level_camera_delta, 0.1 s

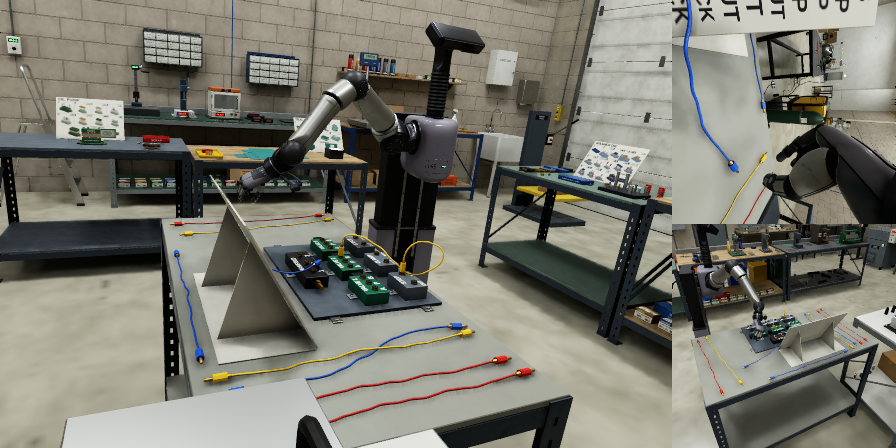R -233 346 1335, -27 83 49, -87 0 -48, 11, tips 12 23 105, 12 56 106, 5 37 62, -8 34 55. Base. Camera 503, 2 29 96, 100 -8 0

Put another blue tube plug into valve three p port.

R451539539519489512499t500500500i500500500m500499500r500500499
